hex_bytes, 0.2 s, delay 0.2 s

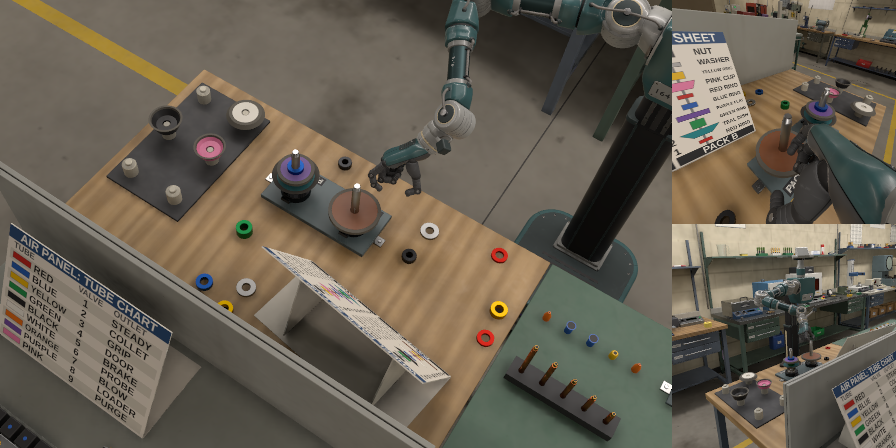R 186 1513 1011, -9 87 -49, -99 -1 17, 33, tips 16 13 109, 15 80 110, 6 44 74, -10 40 66, -21 39 59. Base. Camera 2506, 3 85 52, 100 -4 0

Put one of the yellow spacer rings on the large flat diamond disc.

8835FD9178148007DDA6E800800800800800800800800800800800800800800800800800800
